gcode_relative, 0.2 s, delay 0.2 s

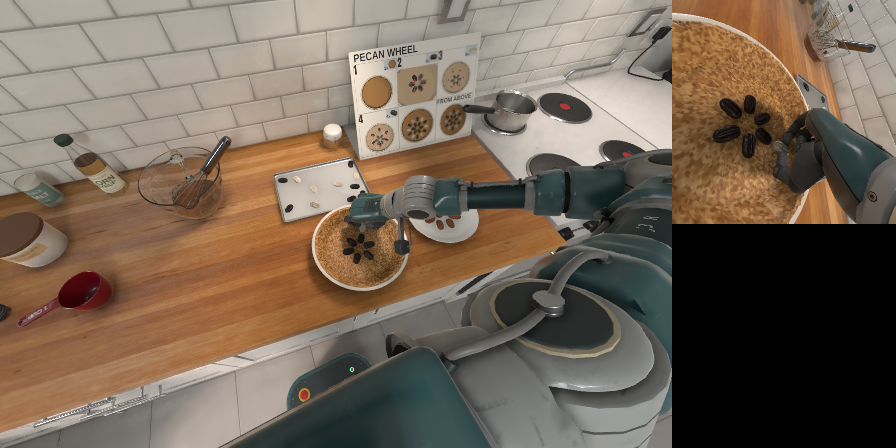R 418 -252 13, 19 -14 -97, 60 80 0, 4, tips 18 33 106, 19 60 108, 6 45 65, -10 43 57, -22 42 52. Base. Head -24 58. Camera 115 -34 615, 48 -21 -85, -41 -91 0

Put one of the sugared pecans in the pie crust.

G91 G1 X-0.5 Y0.0 Z0.2 A0.0 B0.0 C0.0 S0.0
